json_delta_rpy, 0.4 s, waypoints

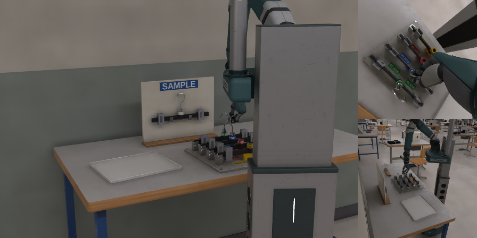R 408 133 153, 51 31 -80, -69 -41 -60, 0, tips 13 43 123, 21 47 125, 4 50 125. Base. Camera -1447 354 593, 97 1 -23, 0 -100 -1

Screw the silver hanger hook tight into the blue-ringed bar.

{"arm": {"position": {"x": -3.0, "y": -1.5, "z": -0.4}, "rotation": {"roll": 0.0, "pitch": 0.0, "yaw": 12.1}, "thumb": {"thumb_x": 0.0, "thumb_y": -2.6, "thumb_z": 0.1}, "index": {"index_x": 0.0, "index_y": 2.4, "index_z": 0.9}, "middle": {"middle_x": -0.6, "middle_y": 2.5, "middle_z": 0.0}}, "base": {"forward": -0.1, "left": 0.0, "turn_left": 0.0}}
